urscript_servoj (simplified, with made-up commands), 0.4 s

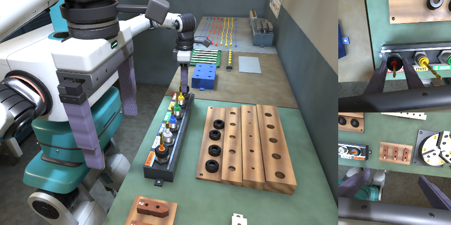R joints 140 57 -95 113 -49 112 -117, 306 -256 328, 0 0 -100, 0 -100 0, 128. L joints 85 84 -75 133 -84 98 -123, 310 333 102, 0 0 -100, 12 -99 0, 40. Torso joints 344. Base. Camera 479 -535 581, -22 79 -57, 97 25 -2
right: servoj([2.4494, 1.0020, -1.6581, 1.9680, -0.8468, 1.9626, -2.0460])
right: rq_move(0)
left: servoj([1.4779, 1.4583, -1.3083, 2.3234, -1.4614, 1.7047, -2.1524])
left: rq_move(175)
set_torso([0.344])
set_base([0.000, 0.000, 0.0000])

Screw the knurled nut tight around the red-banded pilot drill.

right: servoj([2.4598, 0.9984, -1.6671, 1.9620, -0.8429, 1.9629, -2.0501])
left: servoj([1.6163, 1.4580, -1.4498, 2.3197, -1.4551, 1.6912, -2.7564])
left: rq_move(145)
set_torso([0.342])
